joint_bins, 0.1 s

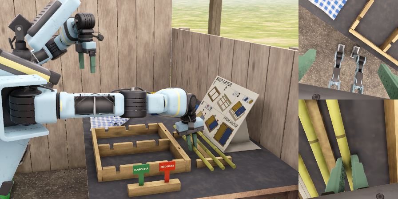R joints 116 22 -104 40 -88 71 -49, 718 -303 30, 16 -8 -98, -92 35 -18, 13. L joints 134 25 -66 101 -68 115 -95, 421 98 343, 0 0 -100, 0 -100 0, 110. Torso joints 382. Base. Camera -145 -1212 600, 55 79 -28, 82 -57 1

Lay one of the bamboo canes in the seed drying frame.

132 131 128 134 128 132 131 0 128 128 128 128 128 128 128 255 128 128 128 128
